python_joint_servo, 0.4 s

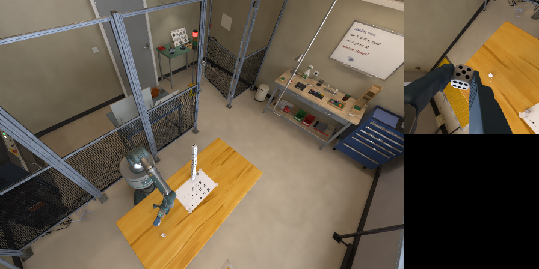R joints 3 28 93 -41 62 -8, 607 -171 483, 2 -58 -82, -43 73 -53, 37. Torso joints 381. Base. Camera 959 -202 1926, -38 48 -79, 72 69 8
arm.servo_j([0.049, 0.493, 1.618, -0.709, 1.090, -0.146])
arm.gripper.move(0.037)
torso.move(0.381)
base.move(0.000, 0.000, 0.000)

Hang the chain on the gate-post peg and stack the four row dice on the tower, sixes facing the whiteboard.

arm.servo_j([0.048, 0.328, 1.666, -0.756, 1.239, -0.504])
arm.gripper.move(0.033)
